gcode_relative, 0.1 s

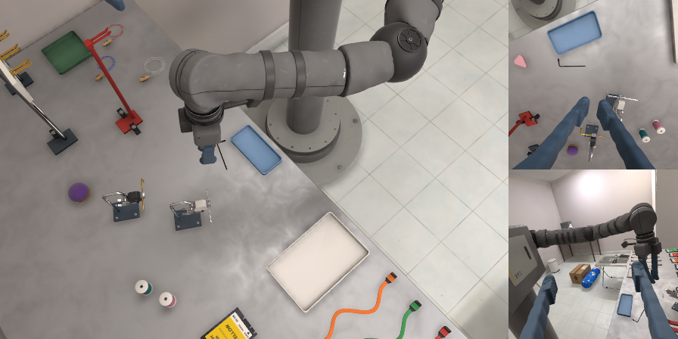R 388 -266 1173, 5 100 -7, 100 -5 -5, 124. L 611 -48 974, 7 -10 -99, 86 52 1, 14. Camera 919 222 1771, -35 -19 -92, -36 93 -5

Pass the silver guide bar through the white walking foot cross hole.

M2
